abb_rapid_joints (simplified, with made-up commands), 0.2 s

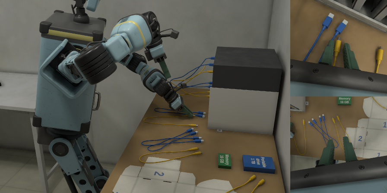R joints 145 68 -104 130 99 -90 61, 375 -298 1216, 38 -1 -92, -1 -100 1, 22. L joints 66 23 -84 95 13 -69 77, 544 60 867, 71 -7 -71, -10 -100 0, 22. Torso joints 501. Base. Camera 222 -1498 1632, 5 92 -39, 100 -6 -2
T_ROB_R: MoveAbsJ [145.2,68.0,-104.2,130.0,99.1,-89.9,61.1], v10, fine, tool0;
T_ROB_R: g_MoveTo 21.9;
T_ROB_L: MoveAbsJ [66.1,23.3,-84.3,95.2,12.8,-69.3,77.2], v10, fine, tool0;
T_ROB_L: g_MoveTo 21.9;
Set_torso [500.5];
Set_base [0.0,0.0,0.0];

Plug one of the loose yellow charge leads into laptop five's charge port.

T_ROB_L: g_MoveTo 0.0;
Set_base [-0.1,-0.1,0.0];
